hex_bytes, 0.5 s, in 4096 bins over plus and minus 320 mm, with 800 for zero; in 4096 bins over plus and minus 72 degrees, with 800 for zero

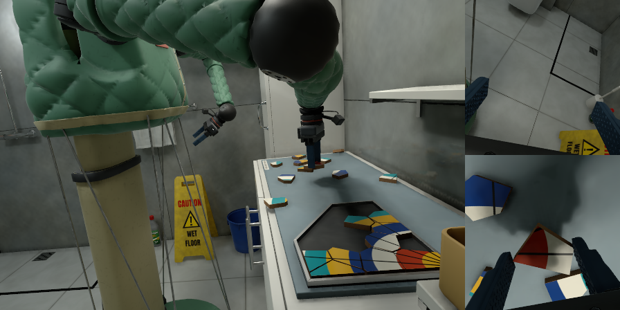R 242 228 866, 1 100 1, -51 1 -86, 62. L -206 183 1371, -84 55 1, -12 -20 97, 110. Camera 305, -2 20 98, 99 11 0

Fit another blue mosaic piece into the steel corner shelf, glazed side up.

A2EAB17DA7FD7FCC668248077FE803801800800000
